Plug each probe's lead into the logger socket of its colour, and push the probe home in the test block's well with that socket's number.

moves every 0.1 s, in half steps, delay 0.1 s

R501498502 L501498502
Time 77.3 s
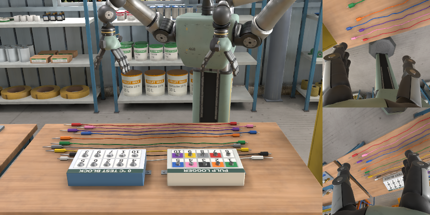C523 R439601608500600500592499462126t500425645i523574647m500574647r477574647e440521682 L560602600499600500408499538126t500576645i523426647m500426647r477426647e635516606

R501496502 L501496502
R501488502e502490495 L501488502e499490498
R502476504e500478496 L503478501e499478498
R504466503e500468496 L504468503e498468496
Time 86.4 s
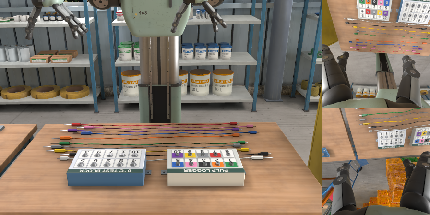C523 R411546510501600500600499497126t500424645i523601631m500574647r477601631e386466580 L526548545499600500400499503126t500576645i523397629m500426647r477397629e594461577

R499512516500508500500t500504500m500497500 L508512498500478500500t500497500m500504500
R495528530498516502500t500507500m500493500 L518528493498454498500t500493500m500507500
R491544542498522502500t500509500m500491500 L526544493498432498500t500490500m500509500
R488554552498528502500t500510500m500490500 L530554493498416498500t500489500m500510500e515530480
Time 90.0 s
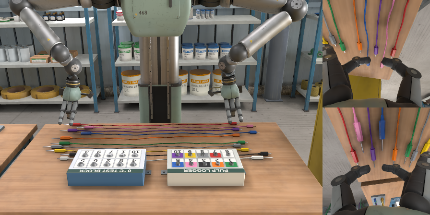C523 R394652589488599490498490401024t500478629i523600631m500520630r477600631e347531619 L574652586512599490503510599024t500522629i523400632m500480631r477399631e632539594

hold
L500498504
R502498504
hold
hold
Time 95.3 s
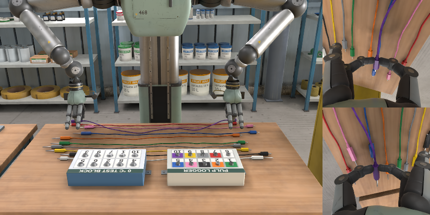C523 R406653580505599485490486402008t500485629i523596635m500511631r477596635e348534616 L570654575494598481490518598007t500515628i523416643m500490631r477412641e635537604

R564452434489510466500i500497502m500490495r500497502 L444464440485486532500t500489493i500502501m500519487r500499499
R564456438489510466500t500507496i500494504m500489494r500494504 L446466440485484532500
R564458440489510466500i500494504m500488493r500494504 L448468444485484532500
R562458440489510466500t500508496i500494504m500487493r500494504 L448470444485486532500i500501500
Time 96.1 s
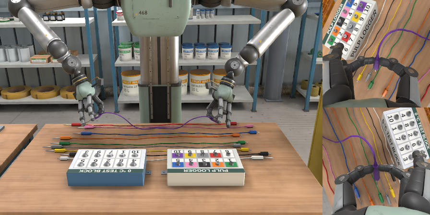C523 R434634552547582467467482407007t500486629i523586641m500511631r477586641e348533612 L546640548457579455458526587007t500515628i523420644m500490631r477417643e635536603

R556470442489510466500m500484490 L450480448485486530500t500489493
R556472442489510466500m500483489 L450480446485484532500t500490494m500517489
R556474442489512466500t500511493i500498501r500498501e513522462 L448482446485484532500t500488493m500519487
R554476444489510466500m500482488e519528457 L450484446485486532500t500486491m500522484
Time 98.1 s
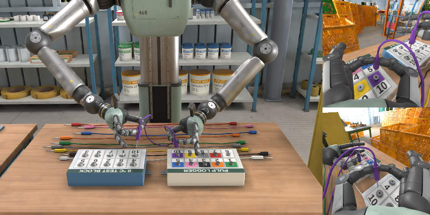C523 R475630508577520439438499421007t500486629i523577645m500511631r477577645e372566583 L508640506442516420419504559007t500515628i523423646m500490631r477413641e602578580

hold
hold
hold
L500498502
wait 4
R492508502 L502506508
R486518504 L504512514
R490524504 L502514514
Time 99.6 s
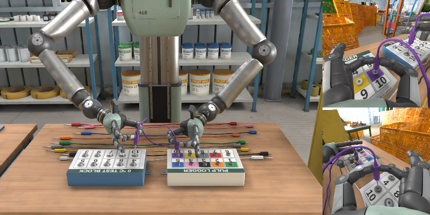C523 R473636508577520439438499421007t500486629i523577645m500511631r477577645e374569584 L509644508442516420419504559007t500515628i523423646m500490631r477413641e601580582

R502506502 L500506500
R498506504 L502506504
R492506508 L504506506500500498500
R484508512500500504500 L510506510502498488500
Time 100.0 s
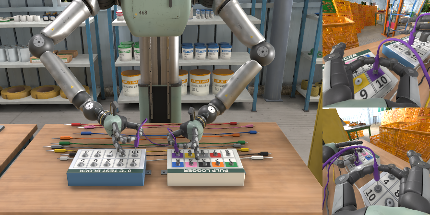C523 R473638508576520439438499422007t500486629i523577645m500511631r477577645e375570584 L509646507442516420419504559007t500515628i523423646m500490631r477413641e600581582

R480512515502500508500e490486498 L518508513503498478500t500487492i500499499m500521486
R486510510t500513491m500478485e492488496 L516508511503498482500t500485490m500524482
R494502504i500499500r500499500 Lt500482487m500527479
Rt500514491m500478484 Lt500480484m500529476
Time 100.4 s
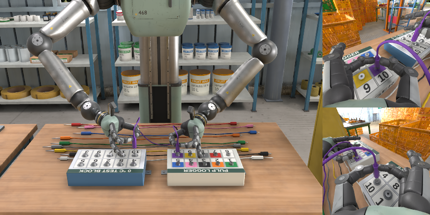C523 R470639510576523439438498422007t500486629i523577645m500511631r477577645e373568585 L510646509445522420419511558008t500516630i523423645m500490631r477413641e602579582

Rt500516489m500475481 Lt500478482m500531472
Rt500518487i500501500m500472477r500501500 Lt500477480m500532470
Rt500520485m500470474
Rt500522482m500467470 Lm500532471
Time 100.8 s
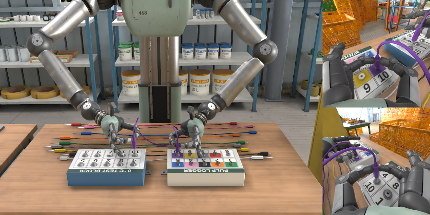C523 R470640510576523439438498422007t500486629i523577645m500511631r477577645e373568585 L510646509445523419419511558008t500516630i523422645m500490631r477413641e603579582

Rt500523481m500466468
Rm500467469
hold
hold
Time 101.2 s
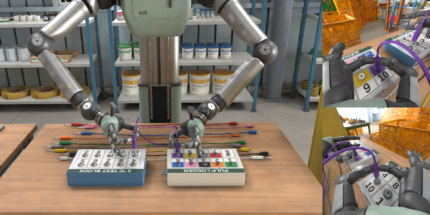C523 R470640510576523439438498422007t500486630i523578645m500511631r477578645e373568585 L510646509445523419419511558007t500515630i523422645m500490631r477413641e603579582

hold
hold
R500500502
R500508502 L508506502
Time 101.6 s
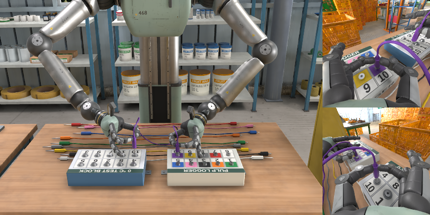C523 R470640510576523439438498422007t500486630i523578645m500511631r477578645e373568585 L510646509445523419419511558007t500515630i523422645m500490631r477413641e603579582

R500518502 L508508500
R500528502 L508514500
R500532502 L508520500
R500536504 L510522502e492502496
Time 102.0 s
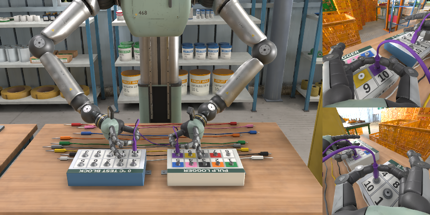C523 R470643510576522439438498422007t500486630i523578645m500510631r477578645e375570585 L510647508445522420419511558007t500515630i523422645m500490631r477413641e602580582

R498534504 L510526504t500477479m500531473
R498530504 L510528504
R498526504t500523480m500467471 L510524504
Rt500523481m500467470 L510524506t500477481m500532470
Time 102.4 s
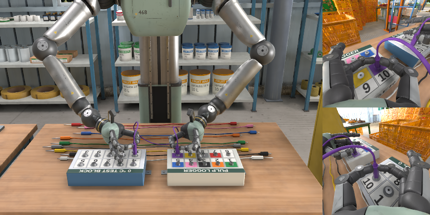C523 R470646510576521439438498422007t500486630i523578645m500510631r477578645e377573585 L510649508445522419419511558007t500515630i523422645m500490631r477413641e600580581

R498528504
hold
hold
R498518504t500513491m500480487 L508516504t500487491m500519487
R498510504t500501500m500499500 L506508504t500499500m500501500r500499500
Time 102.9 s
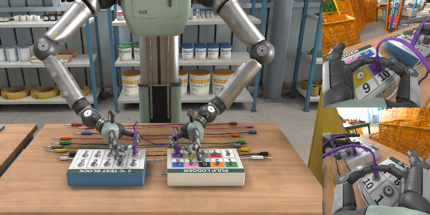C523 R470646510576521438438498422007t500486630i523578645m500510631r477578645e378574585 L510649508445521419419511558007t500515630i523422645m500490631r477413641e600581581

R498504502504500504500t500499500m500500501 L504502504t500501500m500500501
R500500502m500501500 L502500502m500499500
R502490500t500499499 L500494500t500501499m500499500r500500501
Rm500502500 Lm500498500r500501501
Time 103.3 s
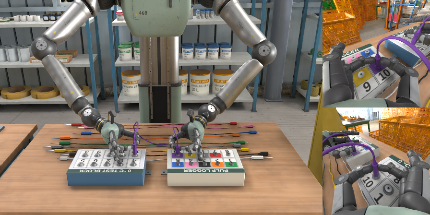C523 R469647510575524439437498422009t500484630i523578645m500511631r477578645e376573585 L511649508445524420419511558010t500517630i523422645m500490631r477413641e601580581

Rt500495499i500502499m500506499r500502499 Lt500504499i500498499m500494500r500499500
Rt500492499i500512493m500509499r500512493 Lt500507499i500488494m500490500r500493495
R502498502i500517491r500517491 L500498502t500507499i500483491r500490493
Rt500497500i500516490m500504500r500516490 Lt500502499i500484490m500495499r500492495
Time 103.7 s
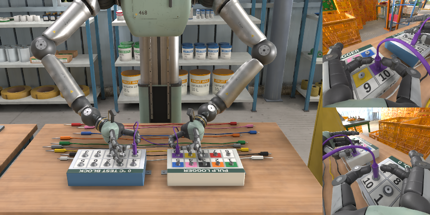C523 R470646510576524439438498422021t500479629i523584642m500518630r477584642e376572585 L510648508446523419419512558021t500522629i523415642m500483631r477410640e601580581

Rt500501500i500513491r500513491 Li500489492r500490492
Ri500505496r500505496 Lt500498500i500493494
Rt500501500i500507494r500507494 Li500492493r500494494
R500500504i500504496r500504496
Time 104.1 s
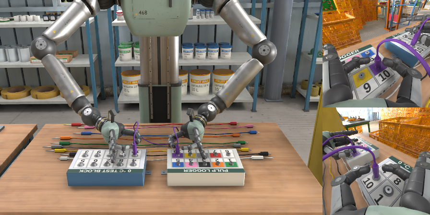C523 R470646510576524439438498422024t500478629i523599633m500520630r477599633e376572585 L510648508446523419419512558025t500522629i523402634m500480630r477400632e601580581

Ri500503497r500503497 Li500496496r500497497
Ri500503497r500503497 Li500496497r500498498
Ri500503498r500503498
hold
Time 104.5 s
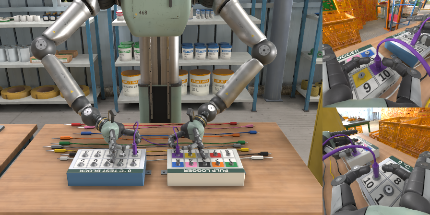C523 R470646511576524439438498422024t500478629i523600632m500520630r477600632e376572586 L510648508446524419419512558024t500522629i523399631m500480630r477401633e601580581

R494490506i500503497r500503497 L506488508i500499499
R482472515i500502498r500502498 L515470520r500497498
R467452523500498504500i500501499r500501499e456452511 L527452531502502496500
R453440531502496512500e440428516 L539438539506506490500r500496496
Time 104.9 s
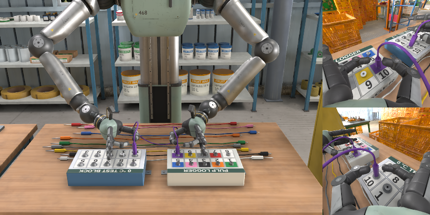C523 R467643512576524439438498422024t500478629i523603629m500520630r477603629e373570587 L512645511446524420419512558024t500522629i523397629m500480630r477401632e604578582

R445436532505492520500 L549436536509510482500r500497497
R443444528507490526500 L553444532513514474500
R443454526509488530500 L555452526513514472500e567400516
R441460524509488532500 L557458522515516472500
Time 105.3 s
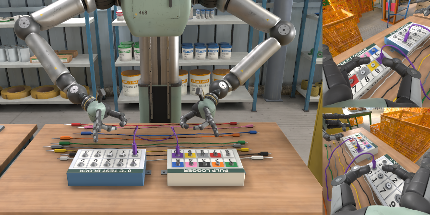C523 R455630519574538444442492419024t500478629i523603629m500520630r477603629e360553592 L523632518445539426427519565024t500522629i523397629m500480630r477398629e620561586

R439466520509488534500 L561466520515516472500
R439474518509488534500 L563472518515516470500
R436480516511488534500 L564478514515514470500
R438488514511488532500 L564484510515514470500
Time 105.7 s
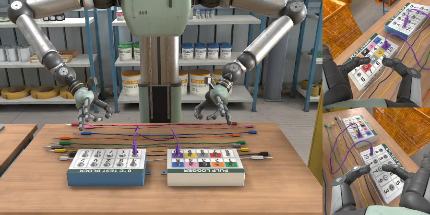C523 R442625523566559453452485413024t500478629i523603629m500520630r477603629e352538600 L536626522448558438439526575024t500522629i523397629m500480630r477398629e631543593

R438496512509488532500 L564492506517516469500
R438502510509490534500 L564500504517516469500
R440506508509490534500 L566506504517514469500
R442510508511488534500 L566510502515514470500
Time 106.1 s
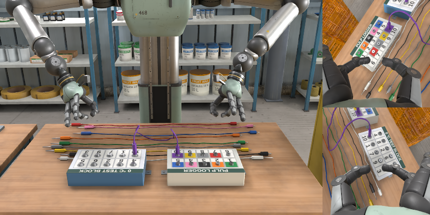C523 R428624525553576463464481409024t500478629i523603629m500520630r477603629e350532604 L550625524457575450454529584024t500522629i523397629m500480630r477398629e634533599

R444518508511488534500e505486476 L564514500515516470500
R446522506509490534500e509488468 L560520500517516469500
R450528506509490532500 L556526498517514469500
R452534506509488532500 L554532496515514470500
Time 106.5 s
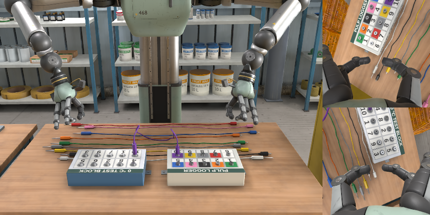C523 R416629527535590473476480405024t500478629i523603629m500520630r477603629e351529600 L564629524470588464470527591024t500522629i523397629m500480630r477398629e634531597

R456538503509488534500 L550536494515514470500e478500445
R460542503509490534500 L548540496515514470500
R466546501509490532500 L544544495515514470500
R470552503509490532500 L538550497515516470500
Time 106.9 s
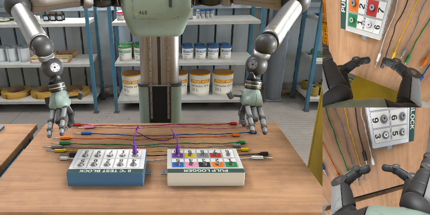C523 R406638528515597481489483402024t500478629i523603629m500520630r477603629e354530591 L575638523488596477486522597024t500522629i523397629m500480630r477398629e630531587

R474556503509490534500 L532552497515516468500
R478560503509490534500 L528556497515514468500
R484560501507492526500 L520558497511510476500
R490558502504494514500e535524459 L514558500506506486500
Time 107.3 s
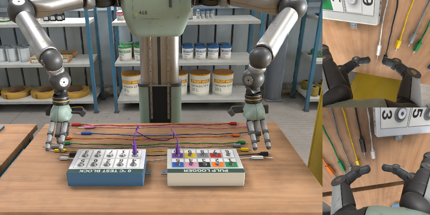C523 R400651528493599489500489401024t500478629i523603629m500520630r477603629e362534579 L582650521508599488500512599024t500522629i523397629m500480630r477398629e622535574

R494548504502498506500 L510550502
R496534504 L504536504e484514485
R498520504 L500520504500500500500e488508488
R500508502498500500500 L500508500e492504492
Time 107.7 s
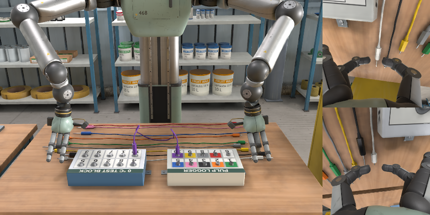C523 R399661528488599491502491400024t500478629i523603629m500520630r477603629e367539573 L584660521512599490502510599024t500522629i523397629m500480630r477398629e617540569

hold
hold
hold
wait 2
R498496500 L498496502
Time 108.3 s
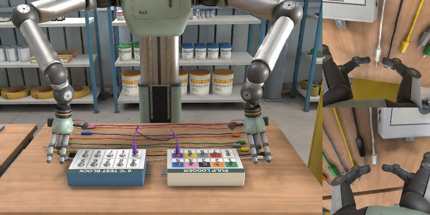C523 R399661528488599490502490401024t500478629i523603629m500520630r477603629e368540573 L584661521512599490502510599024t500522629i523397629m500480630r477398629e616541568

hold
hold
hold
R502512502500504500500 L498512500
R504524500500510500500 L496526500
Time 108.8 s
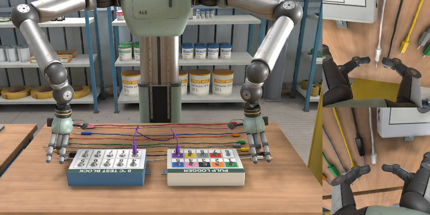C523 R399661528488599490502490401024t500478629i523603629m500520630r477603629e367539573 L584661521512599490502510599024t500522629i523397629m500480630r477398629e616541568

R504532500500510500500 L494536500
R502532500500506500500 L496536498
R500526502 L498528500
R500518502 L498520502
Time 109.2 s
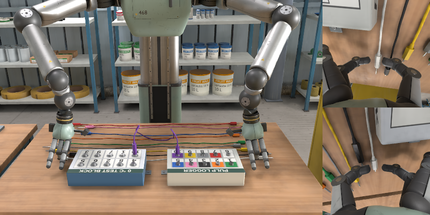C523 R399667527487599491496490401024t500478629i523603629m500520630r477603629e370544571 L583668521512599490502510600024t500522629i523397629m500480630r477398629e613545566

R504508502
R508504502 L500502502
R510506502
R512508502
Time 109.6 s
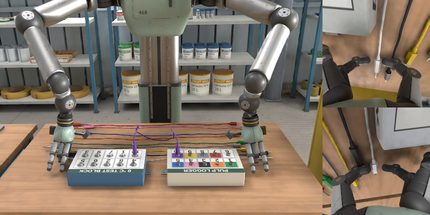C523 R400669527487599491496491401023t500479628i523603629m500520630r477603629e371545570 L583670521512599490502510599024t500521628i523397629m500480630r477398629e612546566

Rt500499502 Lt500501501
hold
R502506502498502500500t500498503
hold
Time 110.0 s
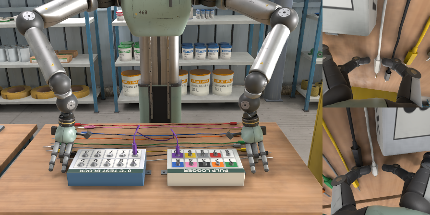C523 R401670527487599492496491400022t500480628i523603629m500520630r477603629e372546570 L583670521512599490502510600024t500521628i523397629m500480630r477398629e612546566

Lt500501502
Rt500501502m500499500 Lt500500501m500501500
Rt500505501m500495500 L500502502t500496501m500504501
R504504502
Rm500495500 Lm500505500
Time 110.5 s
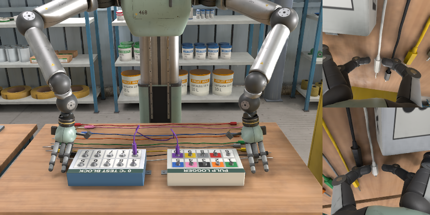C523 R401669527487599492496491400021t500480628i523603629m500519630r477603629e372546570 L583670521512599490502510600023t500521628i523397629m500480630r477398629e612546566

Rt500503500m500495500 Lt500497501m500505500
Rt500503500m500495500 Lm500505500
Rm500495500 Lt500497500m500505500
Rt500501501m500498500 Lt500501500m500501499
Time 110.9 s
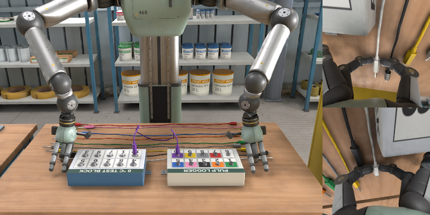C523 R401670527487599492495491401010t500485628i523603629m500512631r477603629e372546570 L583670521512599490502509600013t500517629i523397629m500486631r477398629e612546566

Rt500508495i500497503m500486491r500497503 Lt500491495i500503503m500516490r500503503
Rt500516489i500494505m500474479r500494505 Lt500483489i500506505m500527479r500506505
R500502502t500521483i500494505m500468470r500494505 Li500506505m500525482r500506505
Rt500521484i500494505m500469471r500494505 Lt500486492i500506505m500521486r500506505
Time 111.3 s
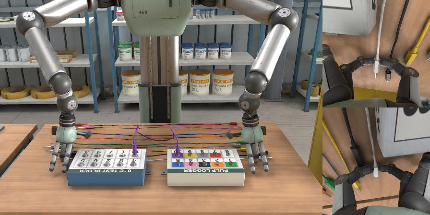C523 R401670527487599492495491401008t500485628i523600631m500511630r477600631e372546570 L583670521512599490502510600009t500516628i523400631m500490629r477400631e612546566

R500502500t500522484i500494505m500467471r500494505 Lt500488494i500506505m500518489r500506505
R500498500i500493505r500493505 Lt500491496m500515492r500506504
R502476500 L500496502t500493497i500501500m500512494r500501500
R506450500498500498500t500521484i500496503m500469472r500496503 L500490504t500495499i500497498m500508497r500498498
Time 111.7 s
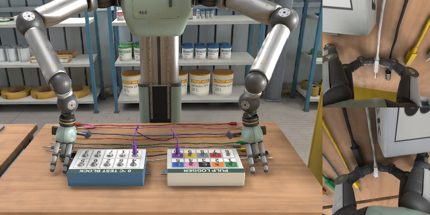C523 R402670527488599491495491401007t500486628i523593637m500511631r477593637e372546570 L583670521512599490502510599008t500515627i523407637m500490629r477407637e613546566

R532428501498500490500t500518487i500493504m500472477r500493504e482464507 L502484506t500497500i500496497m500505498r500499499
R558422508497500484500t500515490m500476482e482462507 L504478510t500496499i500495496m500506497r500499499
R578428508497500478500t500512493m500481487e486470506 L504476514i500496497m500508496
R586438507499500476500t500514491i500496502m500477483r500496502 L503478516t500495498
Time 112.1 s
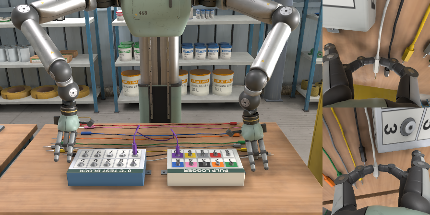C523 R409656527494599489495489401007t500486629i523585642m500511631r477585642e368539572 L583667522512599490502510599008t500515629i523405636m500490630r477407637e615545567

R592446505499500474500i500496502m500478484r500496502 L505482516t500494497m500509495
R594452505499500474500t500512493m500481487 L505484516m500510495
R596456507499500474500t500512492 L505484518t500493497m500511494
R600460507497500474500t500511493m500482488e508500490 L505484520t500493496i500501500m500512493r500502502
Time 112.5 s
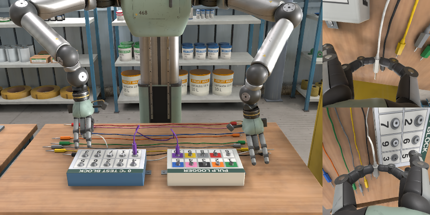C523 R429644528513599488492489401007t500486629i523580644m500510631r477580644e367536573 L584663525512599490502510599008t500515629i523403634m500490631r477406636e618542570

R602464509497500472500e514502486 L505484522t500492496i500502502m500513493r500504503
R602468507497500472500 L507486522t500491495i500503502m500514492r500506504
R602472507497500472500 L507486520i500506504r500506504
R602474509499500472500 L507486522t500490495i500506504m500515491r500506503
